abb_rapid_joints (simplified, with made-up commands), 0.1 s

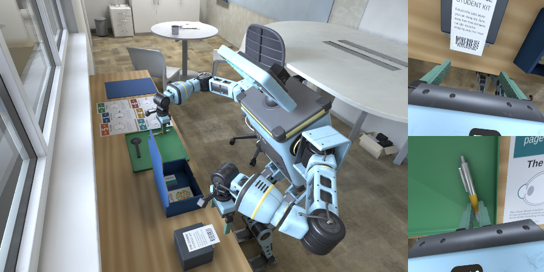R joints 105 70 -81 93 84 -85 17, 504 -458 16, 0 0 -100, 12 -99 0, 13. L joints 117 56 -80 115 91 -97 59, 466 268 115, 0 0 -100, 0 -100 0, 110. Torso joints 360. Base. Camera 760 774 899, -31 -74 -59, -93 36 5
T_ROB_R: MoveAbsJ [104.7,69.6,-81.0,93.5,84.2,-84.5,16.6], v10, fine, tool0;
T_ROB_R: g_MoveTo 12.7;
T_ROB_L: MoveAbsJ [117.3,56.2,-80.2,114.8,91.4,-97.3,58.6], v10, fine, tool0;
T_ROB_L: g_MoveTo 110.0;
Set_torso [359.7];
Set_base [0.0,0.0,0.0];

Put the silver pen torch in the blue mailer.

T_ROB_R: MoveAbsJ [105.2,69.8,-80.6,93.7,84.4,-85.4,16.6], v20, fine, tool0;
T_ROB_R: g_MoveTo 0.0;
Set_base [-0.1,0.1,0.0];
